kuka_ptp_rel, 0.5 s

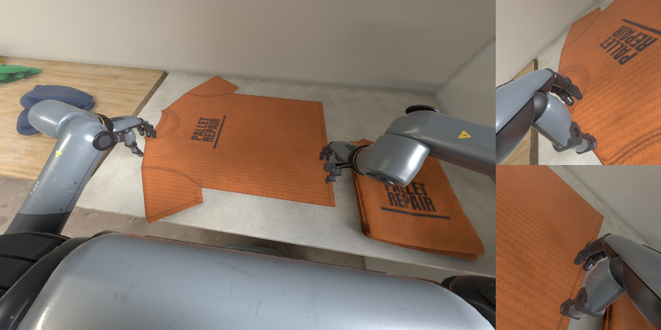R joints 39 97 -42 141 -122 62 -112, 413 -197 54, 0 1 -100, 100 0 0, 64, tips 17 6 124, 27 87 125, 6 88 125, -16 87 121. L joints -22 47 21 138 47 -78 18, 426 402 57, 1 0 -100, -100 0 -1, 64, tips 17 -6 124, 27 -86 125, 6 -87 125, -16 -87 121. Torso joints 549. Base. Head 8 58. Camera 118 10 489, 53 7 -85, 14 -99 0

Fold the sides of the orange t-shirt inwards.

R: PTP_REL {A1 -1.60, A2 -1.74, A3 -1.48, A4 -0.40, A5 -3.78, A6 -0.35, A7 1.02}
R: GRIP(64.8)
L: PTP_REL {A1 -1.02, A2 -1.06, A3 -1.93, A4 -0.88, A5 -2.10, A6 2.25, A7 -0.75}
L: GRIP(64.1)
